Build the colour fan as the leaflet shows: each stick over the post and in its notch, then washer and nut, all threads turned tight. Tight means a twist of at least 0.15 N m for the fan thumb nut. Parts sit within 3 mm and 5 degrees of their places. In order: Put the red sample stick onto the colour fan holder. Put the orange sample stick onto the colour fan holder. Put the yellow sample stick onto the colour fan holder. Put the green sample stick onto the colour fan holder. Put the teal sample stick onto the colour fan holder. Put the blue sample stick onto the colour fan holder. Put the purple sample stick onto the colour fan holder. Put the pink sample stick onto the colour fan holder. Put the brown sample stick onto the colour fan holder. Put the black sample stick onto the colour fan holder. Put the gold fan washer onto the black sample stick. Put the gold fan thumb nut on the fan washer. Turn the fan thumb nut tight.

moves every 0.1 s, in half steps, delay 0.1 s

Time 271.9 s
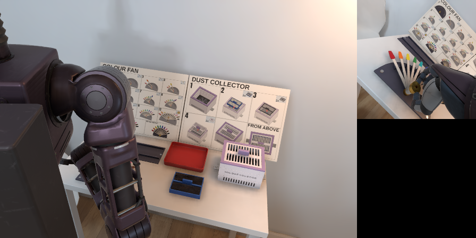C534 R438677420500600500516500599007t510525590i515553591m506537552r492536547l482535542e476638342

hold
R492500500t508511496
Rt504505498i500495498
Rt500499500i500500501
Rt500497500i500502500
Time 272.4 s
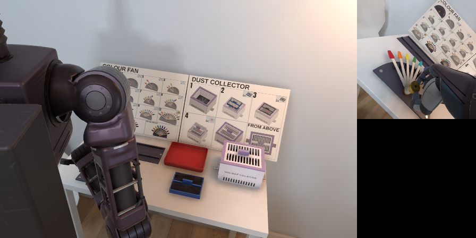C534 R438677420500600500516500599008t509525590i515553592m506537552r492536547l482535542e475638342

Rt500495501i500504500
Rt502493501i499506499m500499503r500499502l500499502
Rt504494501i499506499m500500505r500499503l500498504
Rt504498500i499504500m500500505r500497504l500499503
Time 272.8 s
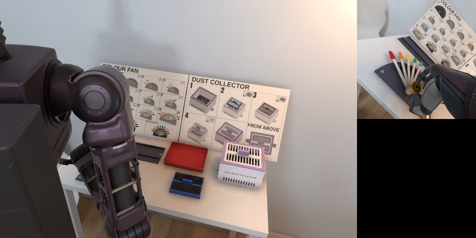C534 R438677420500600500516500599017t510518591i514559591m506537555r492535548l482534544e475638342

Ri499501500m500500505r500499505l501499505
Rt502502499m500500505
Ri500499500r500499503
Rr500500502
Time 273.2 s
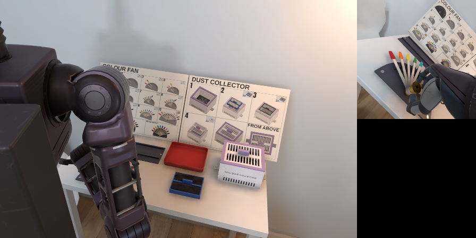C534 R438677420500600500516500599017t514519590i514560591m506537561r492533554l482533549e475638342

Rm500500501l500500501
Rr500500501l500500501
Rr500500501
hold
R498498500t499493500i499507500
R494488499t499487503i499512503
R491476498
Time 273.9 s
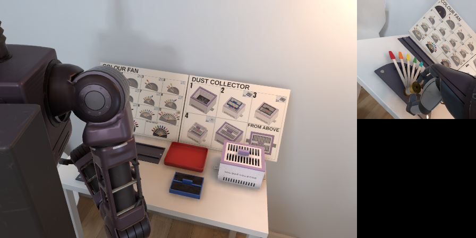C534 R437676420500600500516500599025t513514591i513565592m506537562r492534555l482533550e475638342

R489468498502498500500
R491462498504492501500
R489458494513480503500
R483456489524470507500
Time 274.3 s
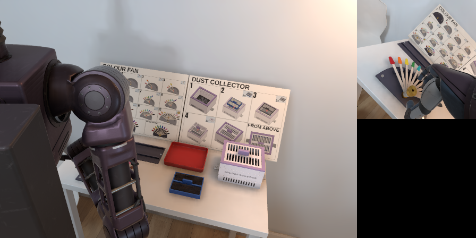C534 R436669419499600504511496599035t513507593i513571594m506537562r492534555l482533550e476638342

R481462486532462508500
R479466486536458507500
R477472486536458507500
R475474487538458504500
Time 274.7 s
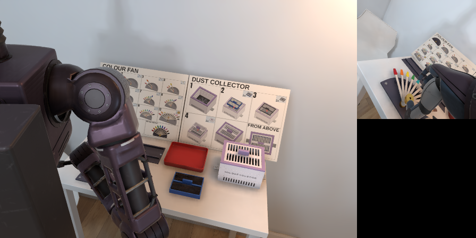C534 R432662417490596525485474595035t513507593i513572594m506537562r492534555l482533550e488634338

R477476488539458502500
R477476486540460498500
R477476486540462496500
R477476486540462494500e534482497
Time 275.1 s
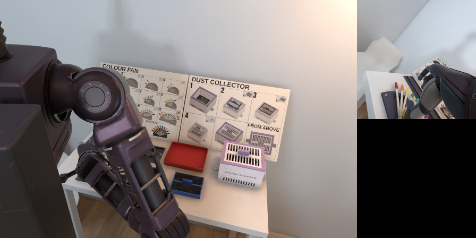C534 R427657415482587546461451578035t513507593i513572594m506537562r492534555l482533550e498629336

R477474486542462493500e530484498
R477472488543466491500e519488494
R477470488543468489500e508492490
R480468490538472488500
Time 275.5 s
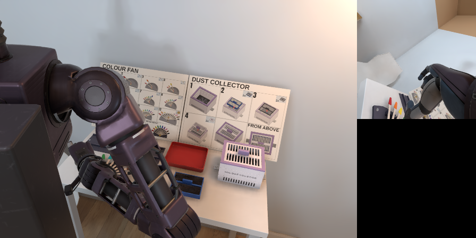C534 R423651413473573563442435549035t513507593i513572594m506537562r492534555l482533550e502627335

R484466493527480492500
R489470498518490496500
R494482501508496498500
hold
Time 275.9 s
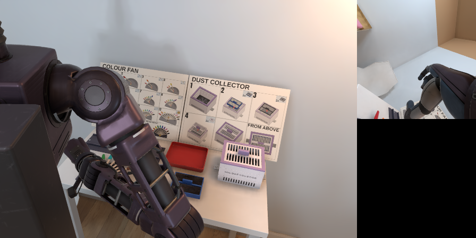C534 R421645412470564571435432534035t513507593i513572594m506537562r492534555l482533550e503626335

hold
hold
R498500500
hold
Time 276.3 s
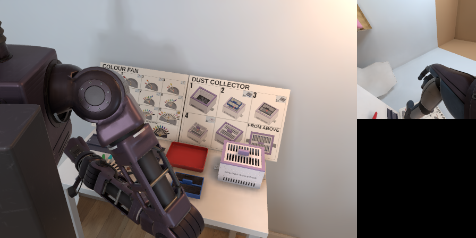C534 R421645412470564570435432534035t513507593i513572594m506537562r492534555l482533550e503626335

hold
hold
hold
hold
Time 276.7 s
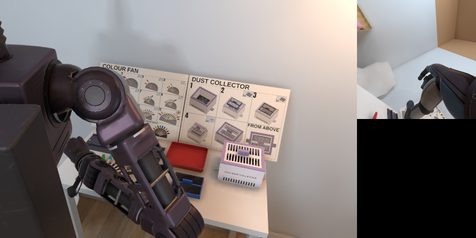C534 R421645412470564570435432534035t513507593i513572594m506537562r492534555l482533550e503626335

done
